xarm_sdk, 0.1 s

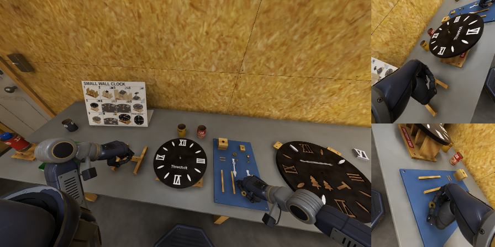R 328 -227 9, 1 2 -100, 75 66 2, 7, tips 17 31 107, 18 61 108, 6 45 63, -10 43 56, -22 42 51. L 331 302 144, 0 0 -100, -82 57 0, 0, tips 16 -41 104, 20 -50 106, 7 -45 66, -10 -42 59, -22 -41 53. Base. Camera 113 11 635, 70 10 -70, 15 -99 0
right.set_servo_cartesian([327.8, -226.8, 8.9, 178.8, -0.3, 131.0])
right.set_gripper_position(65)
right.move_thumb(17.4, 30.9, 106.7)
right.move_index(17.9, 61.5, 108.0)
right.move_middle(6.3, 44.9, 62.6)
right.move_ring(-10.1, 43.0, 55.8)
right.move_little(-22.1, 42.0, 51.0)
left.set_servo_cartesian([331.2, 301.9, 144.0, -179.8, -0.1, -124.6])
left.set_gripper_position(0)
left.move_thumb(15.7, -41.2, 104.1)
left.move_index(19.6, -50.4, 106.3)
left.move_middle(6.8, -44.6, 66.1)
left.move_ring(-9.9, -42.1, 58.6)
left.move_little(-21.7, -40.9, 53.4)
base.move(0.0, 0.0, 0.0)

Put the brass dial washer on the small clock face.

right.set_servo_cartesian([328.9, -224.1, 21.5, 178.6, -0.2, 131.5])
right.set_gripper_position(44)
right.move_thumb(17.4, 30.9, 104.7)
right.move_index(18.9, 57.0, 105.5)
right.move_middle(6.3, 44.9, 64.1)
right.move_ring(-10.1, 42.5, 57.3)
right.move_little(-21.1, 41.0, 52.5)
left.set_servo_cartesian([331.0, 302.0, 144.0, -179.8, -0.1, -124.6])
left.set_gripper_position(5)
left.move_thumb(18.2, -44.7, 101.6)
left.move_index(20.8, -46.8, 103.7)
left.move_middle(6.8, -44.1, 63.5)
left.move_ring(-10.0, -42.5, 56.9)
left.move_little(-21.6, -41.7, 51.4)
base.move(0.0, 0.1, 0.0)
